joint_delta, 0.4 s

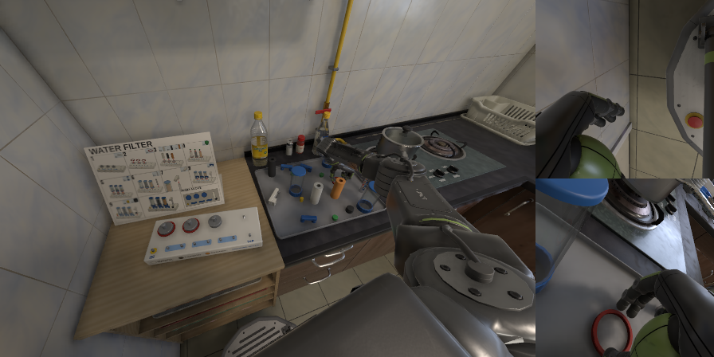R joints 64 50 -80 48 46 -85 110, 494 -592 849, -5 -3 -100, -25 -97 4, 44, tips 15 18 124, 24 77 125, 6 76 125, -10 41 64, -21 39 58. L joints 23 28 -122 59 58 -36 103, 28 256 487, -76 -24 -61, -39 -59 71, 96, tips 15 12 123, 21 -106 124, 4 -106 125, -13 -107 122, -28 -104 102. Torso joints 472. Base. Head -25 45. Camera 96 -36 1443, 64 -30 -71, -42 -91 0

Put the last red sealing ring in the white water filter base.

R500500500500500500500523t500488500i500511500m500512500r500499502l500500501 B500500500 E501500
